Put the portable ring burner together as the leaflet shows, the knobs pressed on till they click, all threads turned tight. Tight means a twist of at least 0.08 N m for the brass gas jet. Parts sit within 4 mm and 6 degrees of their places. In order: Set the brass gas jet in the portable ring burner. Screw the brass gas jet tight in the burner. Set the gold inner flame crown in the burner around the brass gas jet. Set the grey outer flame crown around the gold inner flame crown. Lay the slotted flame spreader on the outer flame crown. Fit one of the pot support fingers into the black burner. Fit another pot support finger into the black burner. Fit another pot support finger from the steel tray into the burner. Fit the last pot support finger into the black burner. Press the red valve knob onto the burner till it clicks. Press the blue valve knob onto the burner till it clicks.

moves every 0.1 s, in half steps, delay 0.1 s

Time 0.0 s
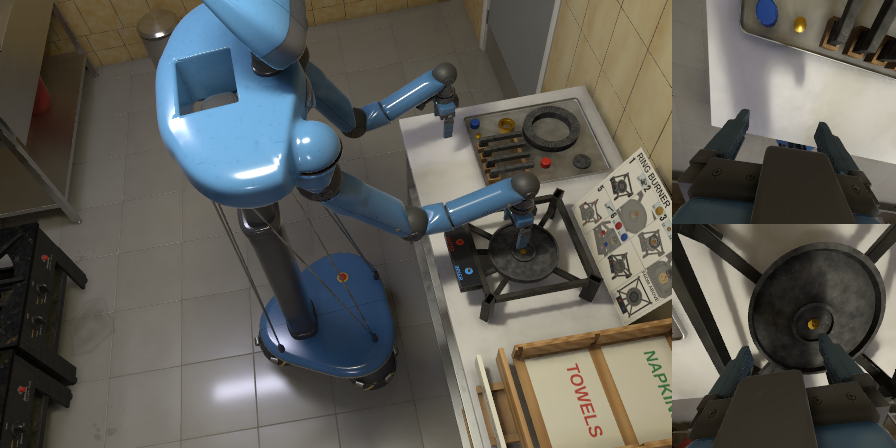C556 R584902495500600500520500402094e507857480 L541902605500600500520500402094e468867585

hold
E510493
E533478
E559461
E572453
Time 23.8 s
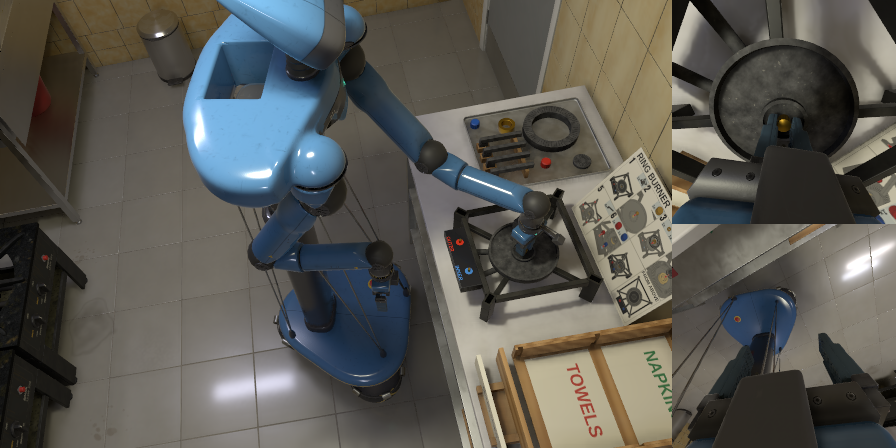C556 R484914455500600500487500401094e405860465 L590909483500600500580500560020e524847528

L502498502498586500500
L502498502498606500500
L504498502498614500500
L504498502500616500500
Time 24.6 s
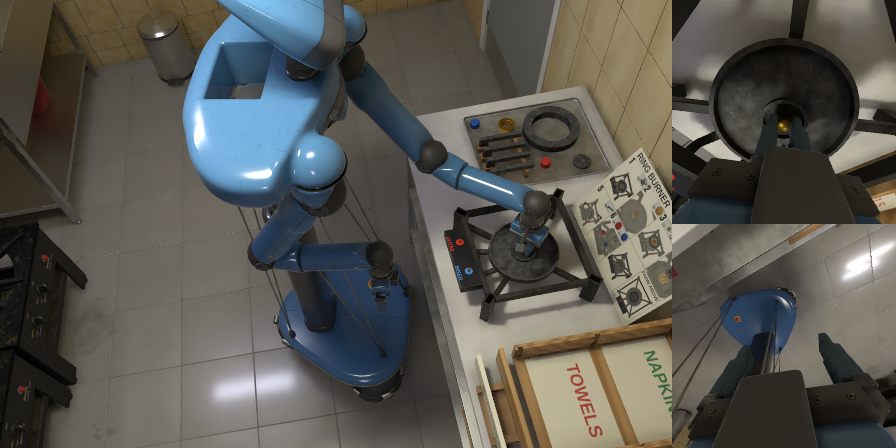C556 R484914455500600500487500401094e405860465 L590909483499600499561500421020e524847529

L504498502500618498500
L504498502498616498500
L504498502498616498500
L504498500498618498500
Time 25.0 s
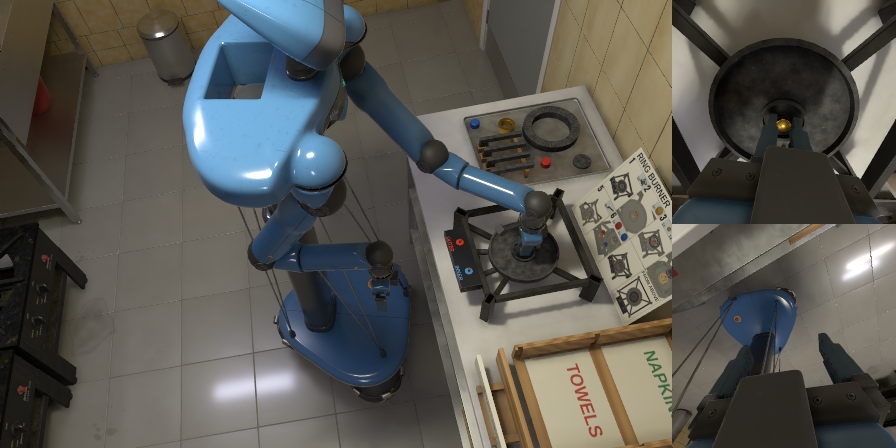C556 R484914455500600500487500401094e405860465 L590909483498600499478499402020e525846528

L504498500498618498500
L504498500498618498500
L504498500498618500500
L504498500500616500500
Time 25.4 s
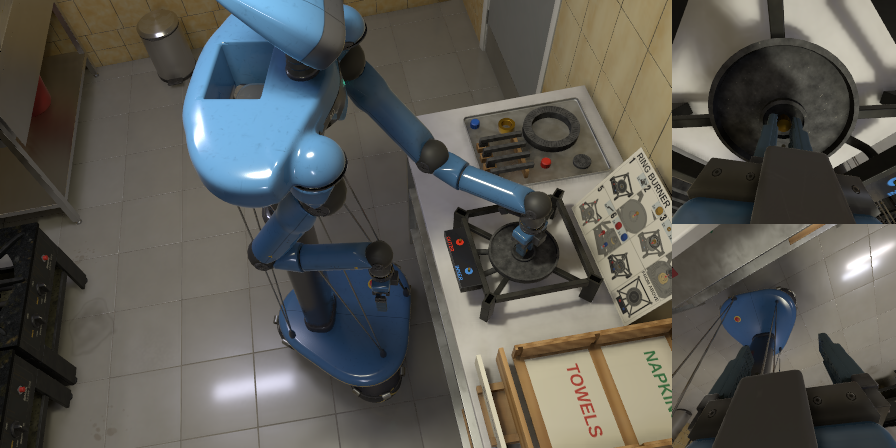C556 R484914455500600500487500401094e405860465 L590909483499600500411499455020e525846528

L504496500498616500500
L504496500498618500500
L504496500498618498500
L504496500498618498500
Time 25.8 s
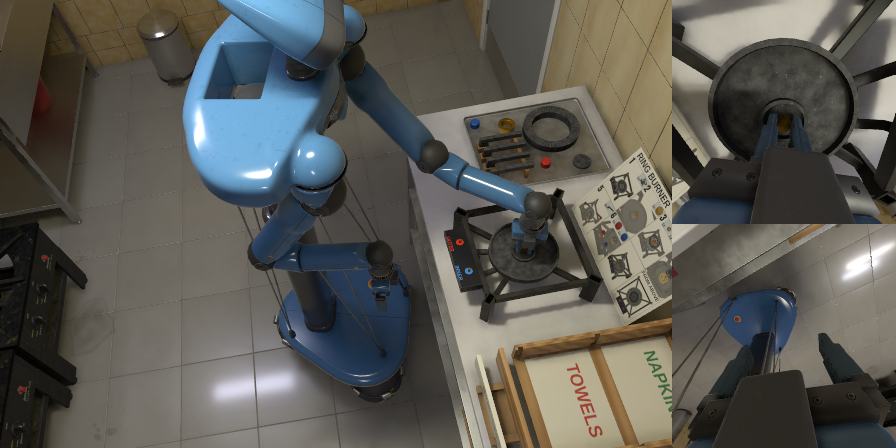C556 R484914455500600500487500401094e405860465 L590909483499600501408499540020e524846528

L504496500500618498500
L504496500500618498500
L504496500498616498500
L504496500498612498500
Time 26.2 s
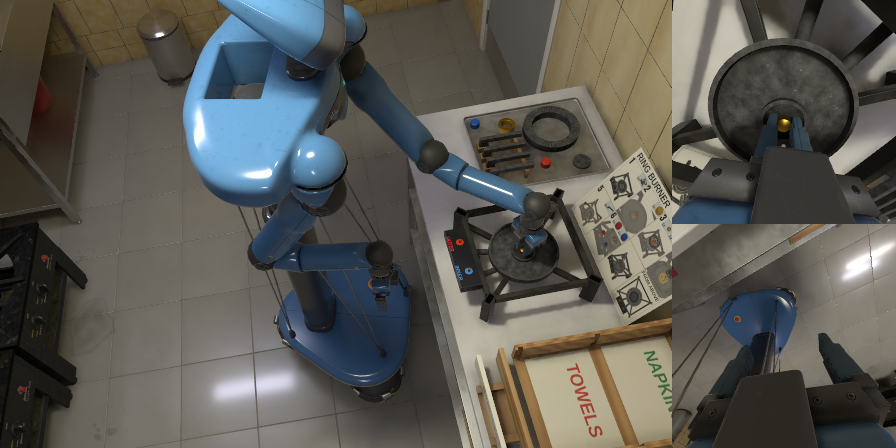C556 R484914455500600500487500401094e405860465 L589909483499600501462499593020e524846528

L504496500498596500500
L504496500498572500500
L504496500498540498500
hold
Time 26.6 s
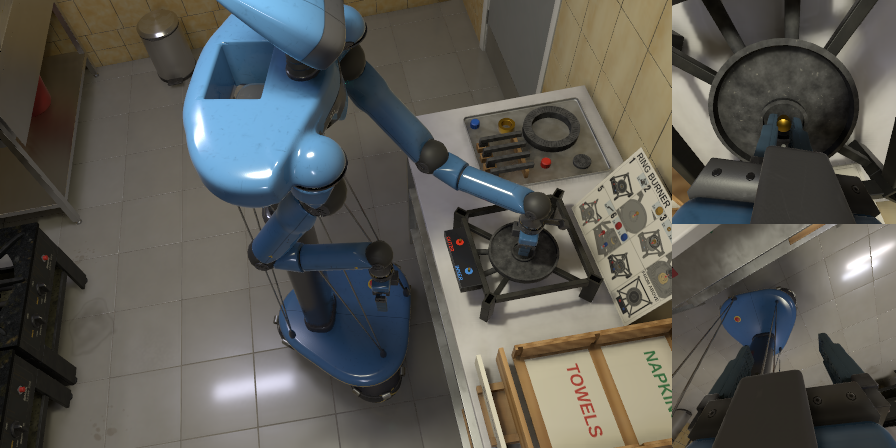C556 R484914455500600500487500401094e405860465 L590909483499600501534500594020e524847528

hold
L500500500500500500500
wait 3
L500500500500500500510
L500500500500500500508
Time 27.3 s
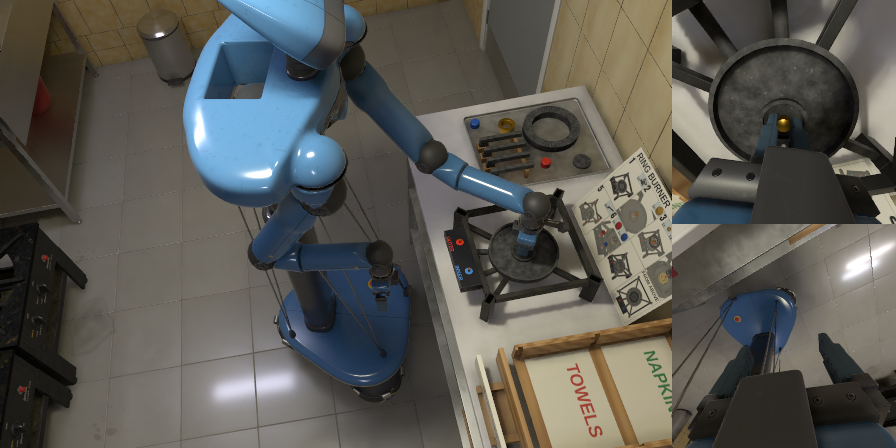C556 R484914455500600500487500401094e405860465 L590909483500600501536500593020e524847528

hold
hold
L500500500500498500500
L502498500500480498500
